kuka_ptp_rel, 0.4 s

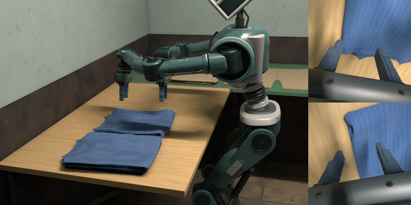R joints 75 14 -80 106 77 -94 88, 373 30 904, 1 10 -99, -2 99 10, 57. L joints 82 7 -81 61 72 -96 54, 567 46 903, 6 11 -99, -4 99 11, 57. Torso joints 363. Base. Camera -39 1739 1489, 24 -91 -33, -97 -25 -3

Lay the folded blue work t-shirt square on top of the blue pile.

R: PTP_REL {A1 -0.49, A2 0.32, A3 -0.36, A4 -0.08, A5 -0.54, A6 0.50, A7 -0.39}
L: PTP_REL {A1 -0.43, A2 -0.47, A3 -0.19, A4 -0.54, A5 -0.35, A6 0.43, A7 -0.01}
SET_base({forward 0.0, left 0.8, turn_left 0.00})
